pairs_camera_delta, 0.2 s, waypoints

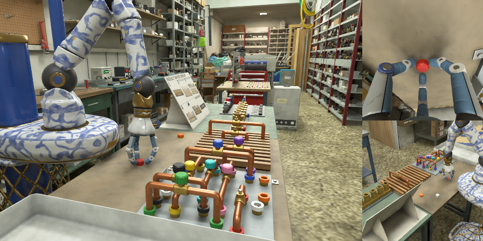R -143 135 879, -8 99 12, 46 14 -88, 36, tips 0 -26 147, 22 13 147, -23 13 146. Base. Camera 338, -1 -97 -24

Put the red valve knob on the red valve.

position x=+0 y=+3 z=+1 rotation rx=+0.0 ry=+0.0 rz=+0.0 grip=-10 thumb thumb_x=+0 thumb_y=+4 thumb_z=+0 index index_x=-5 index_y=-3 index_z=+0 middle middle_x=+4 middle_y=-2 middle_z=+0 | base forward=+0 left=+0 turn_left=+0.0
